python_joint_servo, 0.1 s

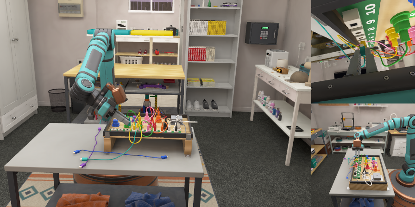R joints -23 7 105 57 77 -108, 583 426 129, -31 75 -58, -92 -38 0, 12. Camera 1610 1023 568, -87 -39 -29, -42 91 2
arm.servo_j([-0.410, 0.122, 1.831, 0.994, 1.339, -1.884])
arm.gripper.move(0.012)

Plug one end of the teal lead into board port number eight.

arm.servo_j([-0.406, 0.122, 1.831, 0.993, 1.342, -1.886])
arm.gripper.move(0.000)
